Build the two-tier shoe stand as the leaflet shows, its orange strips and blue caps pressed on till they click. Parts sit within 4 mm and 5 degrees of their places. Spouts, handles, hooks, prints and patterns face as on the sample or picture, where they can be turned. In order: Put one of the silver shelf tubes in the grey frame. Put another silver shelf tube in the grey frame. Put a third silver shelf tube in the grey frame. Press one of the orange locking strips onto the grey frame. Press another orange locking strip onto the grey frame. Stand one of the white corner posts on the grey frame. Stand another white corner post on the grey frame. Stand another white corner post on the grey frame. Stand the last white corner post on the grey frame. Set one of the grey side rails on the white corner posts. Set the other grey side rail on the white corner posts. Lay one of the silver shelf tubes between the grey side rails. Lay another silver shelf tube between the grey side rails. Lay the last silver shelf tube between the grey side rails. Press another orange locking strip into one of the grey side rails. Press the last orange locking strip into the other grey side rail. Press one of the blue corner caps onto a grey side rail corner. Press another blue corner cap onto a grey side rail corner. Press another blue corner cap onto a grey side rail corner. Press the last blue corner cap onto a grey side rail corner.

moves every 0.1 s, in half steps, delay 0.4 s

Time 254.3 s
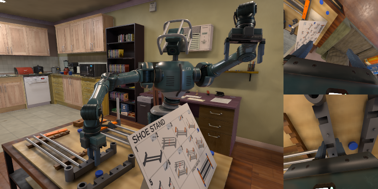C512 R450605401499600500581501441029e452530474 L599505416486594470597507476110e645493484

R599434527
R599436527
R601436528e514464492
R603436529
R603436529
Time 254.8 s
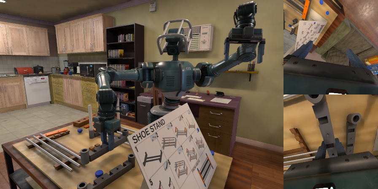C512 R468590407499600500581501441029e448522478 L599505416486594470597507476110e645493484

R603438529
R603438529
R603438529
R603440529
R601444528500498500500e552462476
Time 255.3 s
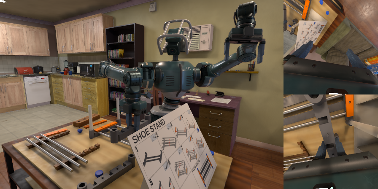C512 R494574414499600500581501441029e453513475 L599505416486594470597507476110e645493484

R595452527e553464479
R569480520e539480483
R542504511501500498500
R516512504
R506506501
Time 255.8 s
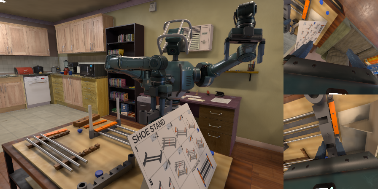C512 R520559422499600500581501441029e465505469 L599505416486594470597507476110e645493484

hold
hold
R497506501
R497514501
R497520501
